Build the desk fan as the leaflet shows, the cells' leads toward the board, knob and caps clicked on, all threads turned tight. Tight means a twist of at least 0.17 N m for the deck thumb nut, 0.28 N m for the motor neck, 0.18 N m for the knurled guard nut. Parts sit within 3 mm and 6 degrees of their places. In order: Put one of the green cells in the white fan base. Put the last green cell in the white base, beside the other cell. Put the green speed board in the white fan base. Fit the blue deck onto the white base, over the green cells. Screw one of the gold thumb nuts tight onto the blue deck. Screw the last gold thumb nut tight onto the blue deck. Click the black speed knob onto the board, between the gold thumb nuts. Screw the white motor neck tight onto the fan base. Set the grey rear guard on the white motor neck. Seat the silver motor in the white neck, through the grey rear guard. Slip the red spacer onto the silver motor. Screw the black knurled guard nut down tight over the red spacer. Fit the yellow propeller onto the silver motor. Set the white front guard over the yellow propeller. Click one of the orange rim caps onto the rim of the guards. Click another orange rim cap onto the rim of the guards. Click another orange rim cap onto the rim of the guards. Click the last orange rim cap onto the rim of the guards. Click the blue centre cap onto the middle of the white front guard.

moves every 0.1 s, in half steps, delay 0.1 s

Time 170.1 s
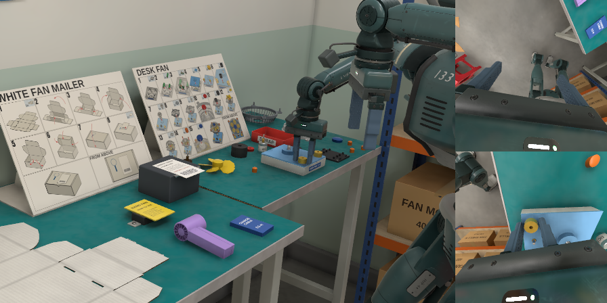C519 R564664703501600501406500535031e627581733 L563591533500600501497499600110e617538479

R500500500498388500500
R500500500500388498500
R500500500500390498500
R500500500498390500500
R500500500498388500500
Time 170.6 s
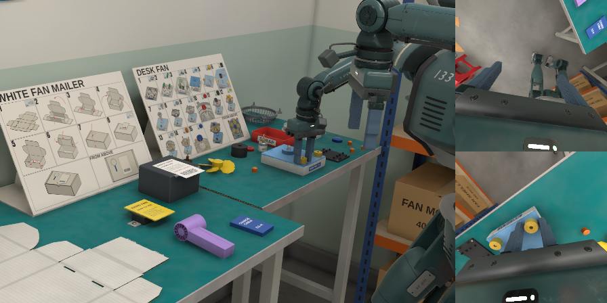C519 R564664703501600500423501436031e627581733 L563591533500600501497499600110e617538479

R500500500500388500500
R500500500500388498500
R500500500500388498500
R500500500500388500500
R500500500498388500500
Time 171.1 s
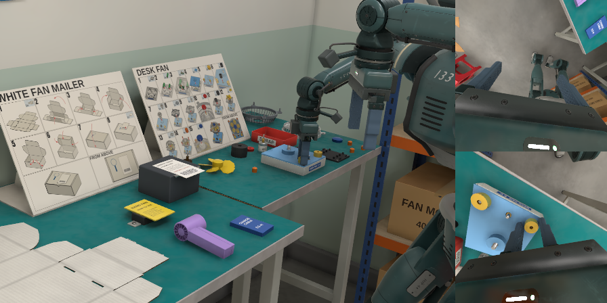C519 R564664703500600501519500402031e626581733 L563591533500600501497499600110e617538479

R500500500498388498500
R500500500500390498500
R500500500500390500500
R500500500498388500500
R500500500500388498500
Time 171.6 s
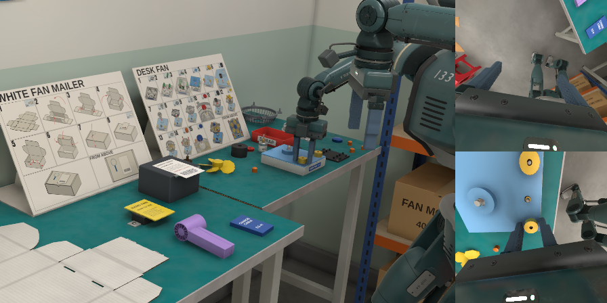C519 R564664703500600500595500468031e626580733 L563591533500600501497499600110e617538479

R500500500500388498500
R500500500500388498500
R500500502500388498500e502504502
R500500500498388498500
R500500500498388498500
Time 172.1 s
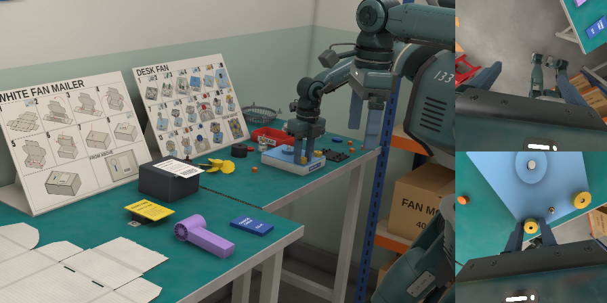C519 R564665703501600501574499567031e626581733 L563591533500600501497499600110e617538479

R500500500500390500500
R500500500500388500500
R500500500500412498469
R500500500500458498500
hold
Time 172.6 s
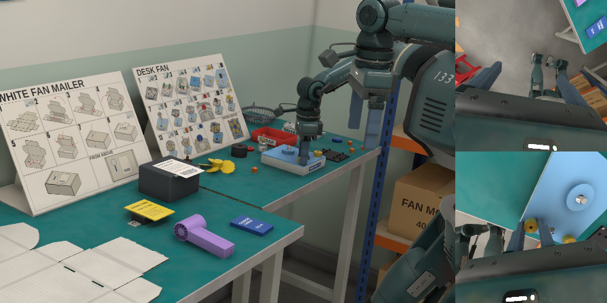C519 R564664703501600500493500600023e626581733 L563591533500600501497499600110e617538480

hold
R500500500500526502500
R500500500500570502500
R500500500500602500500
R500500500500610502500
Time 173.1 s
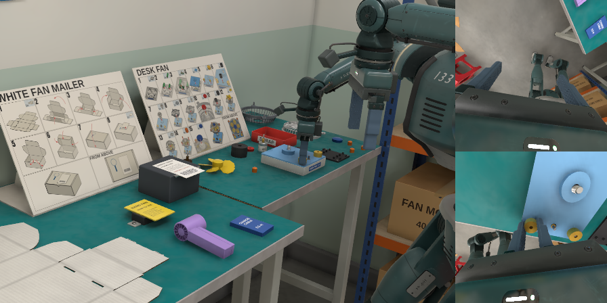C519 R564664703500600500526500597022e626580733 L563591533500600501497499600110e617538480

R500500500502612502500
R500500500502612502500
R500500502502612502500
R500500502502612502500
R500500502502612502500
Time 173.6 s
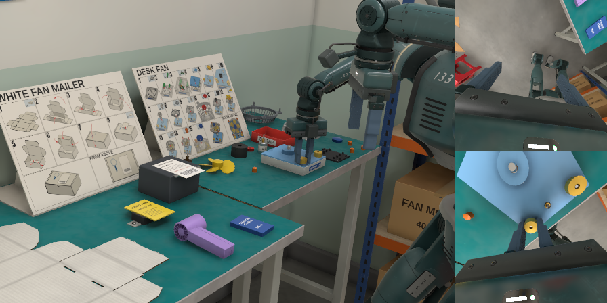C519 R564665702500600500597500525022e626580733 L563591533500600501497499600110e617538480

R500500502502612500500
R500500502502612500500
R500500502502612502500e502508500 Le500500498
R500500502502612500500
R500500500502614500500
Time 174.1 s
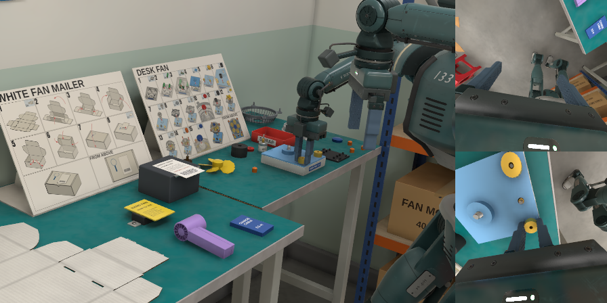C519 R564665703500600499571499429022e627581733 L563591533500600501497499600110e617538479

R500500502504614499500
R500500502504612499500
R500500502504612499500
R500500500502612502500
R500500500504612501500
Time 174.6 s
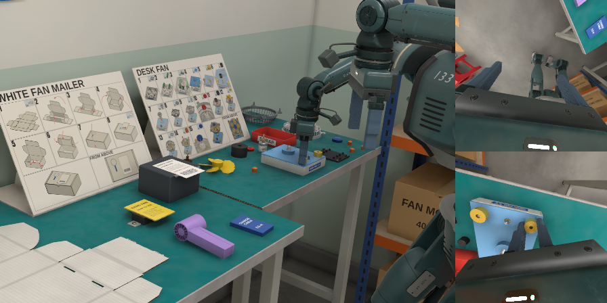C519 R564665703500600499471499404022e627581733 L563591533500600501497499600110e617538479

R500500500504612499500
R500500500502610500500
R500500500502610500500
R500500500502612500500
R500500500502614500500
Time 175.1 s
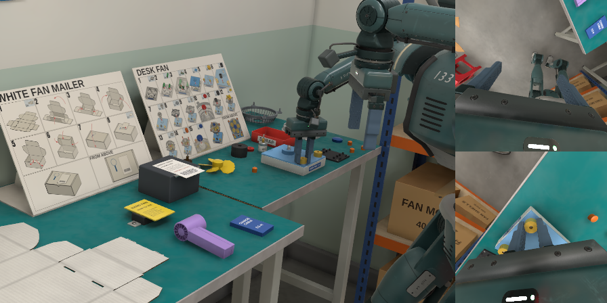C519 R564665703500600499403500478022e627581733 L563591533500600501497499600110e617538479

R500500500502612500500
R500500500504610499500
R500500500502586500500
R500500500502542500500
hold
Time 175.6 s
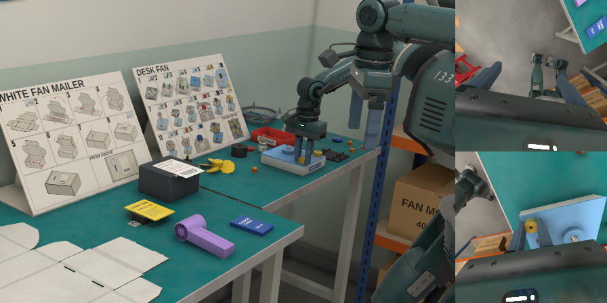C519 R564665703500600500423500564022e627581733 L563591533500600501497499600110e617538479

hold
R500500500500500500510
R500500500500500500509
hold
hold
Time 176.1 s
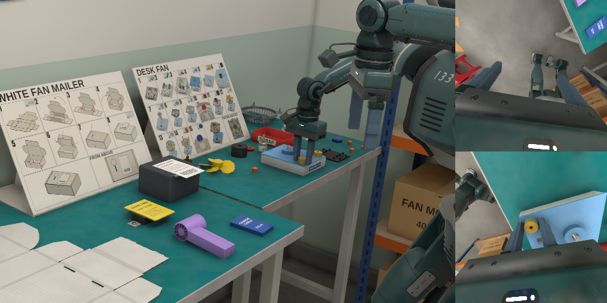C519 R564665703500600500424500565031e627581733 L563591533500600501497499600110e617538479

R500500500500492500500
R500500500500452500500
R500500500500412500500
R500500500500392498500
R500500500500390498500
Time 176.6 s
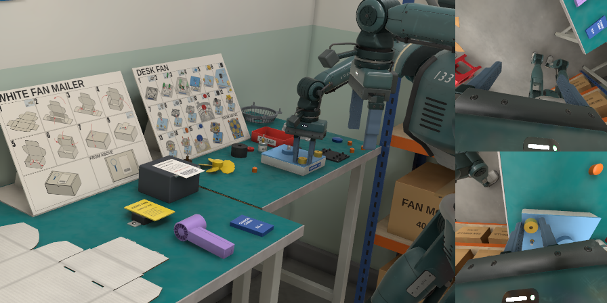C519 R564665703500600500403500525031e627581733 L563591533500600501497499600110e617538479

R500502500500388500500
R500500500498388500500
R500500500498388498500
R500500500500388498500
R500500500500390500500
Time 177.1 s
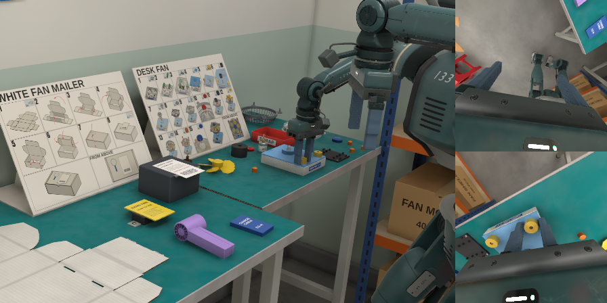C519 R564665703501600500431500428031e626580733 L563591533500600501497499600110e617538479

R500500500498390500500
R500500500498388498500
R500500500500388500500
R500500500500388500500
R500500502500388498500
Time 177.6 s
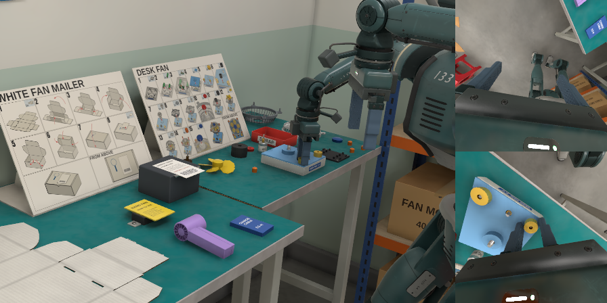C519 R564665703500600500529500404031e626580733 L563591533500600501497499600110e617538479

R500500500500388498500
R500500500498388498500
R500500500498388498500
R500500500498388500500
R500500500500388500500
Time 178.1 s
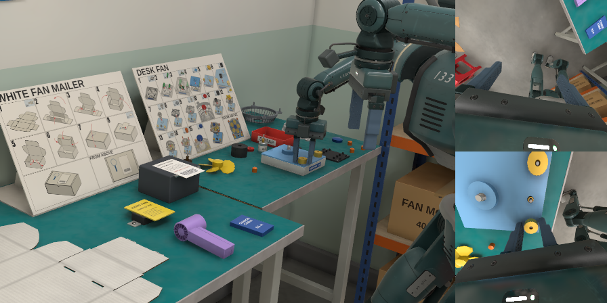C519 R564665703501600500598499478031e626580733 L563591533500600501497499600110e617538479

R500500500500390500500
R500500500500388498500
R500500500500388498500
R500500500498388498500
R500500500498388498500e504506501 Le500500500
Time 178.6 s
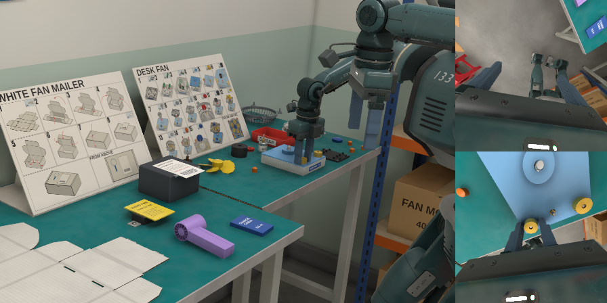C519 R564665703500600500558500581031e626580733 L563591533500600501497499600110e617538479

R500500500500390500500
R498498500500396500469
R502500500500434498500
R500500500
hold
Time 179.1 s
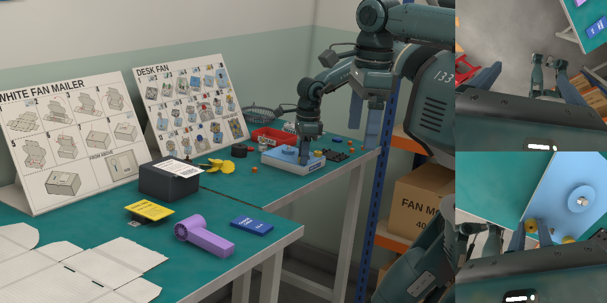C519 R564665703500600500492500600023e626580733 L563591533500600501497499600110e617538479

R500500500500508500500
R500500500500548500500
R500502500500590500500
R500502500502608502500
R500502500502610502500
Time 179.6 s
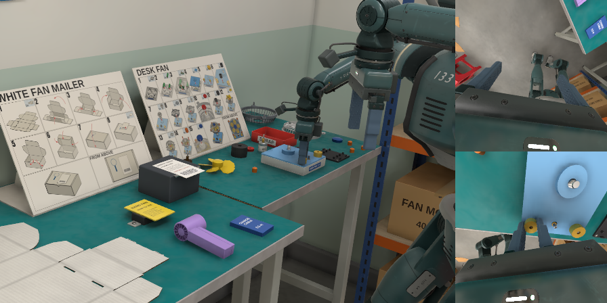C519 R564665703500600500536500593022e626580733 L563591533500600501497499600110e617538479

R500502500502612502500
R500502502502612502500
R500502502502612502500
R500502502502610502500
R500502502502612502500
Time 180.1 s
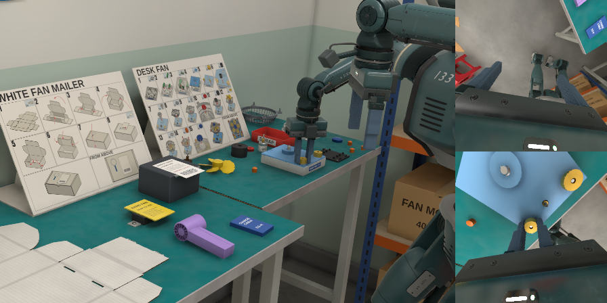C519 R564665702500600500599500515022e626580733 L563591533500600501497499600110e617538479

R500502502502612500500
R500502502502612500500
R500502502502612502500
R500502502502612502500
R500502502502612500500
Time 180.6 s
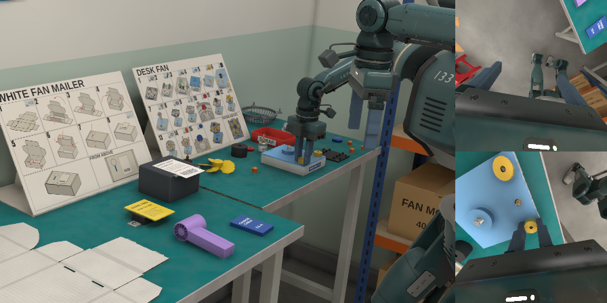C519 R564665702500600499561499421022e626580733 L563591533500600501497499600110e617538479

R500502502504612499500
R500502502504612499500
R500502500502612500500
R500502500502612500500
R500502500504612499500
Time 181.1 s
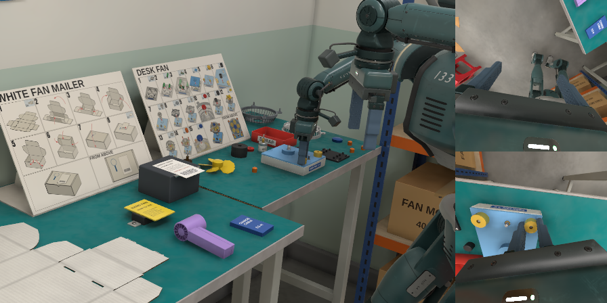C519 R564665703500600499461499408022e626580733 L563591533500600501497499600110e617538479

R500502500504612499500
R500502500502612500500
R500502500502612500500
R500502500502612500500
R500502500502612500500
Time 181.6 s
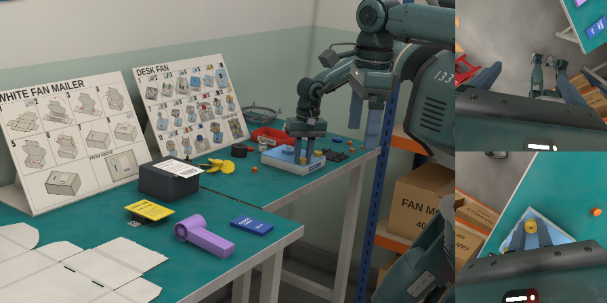C519 R564665703500600499400500499022e626580733 L563591533500600501497499600110e617538479

R500502500504612499500e502508500 Le500500500
R500502500504604499500
R500502500502564500500
R500502500500522500500
hold
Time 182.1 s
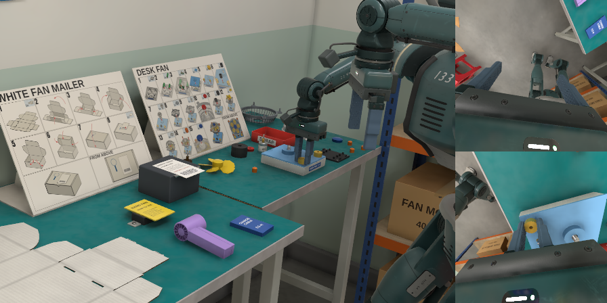C519 R564665703500600500424500565022e626581733 L563591533500600501497499600110e617538479

hold
R500502500500500500510
R500502500500500500509
hold
hold
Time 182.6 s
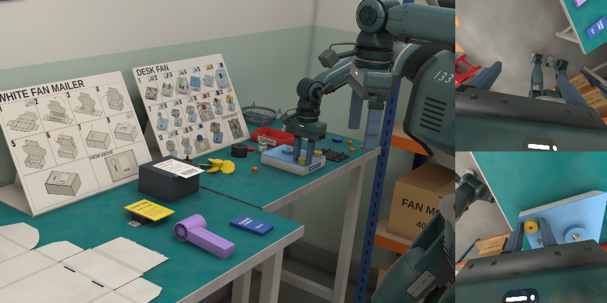C519 R564665703500600500424500565031e626581733 L563591533500600501497499600110e617538479

R500500500500474500500
R500500500500428500500
R500500500500398500500
R500498500500390500500
R500498500500388498500
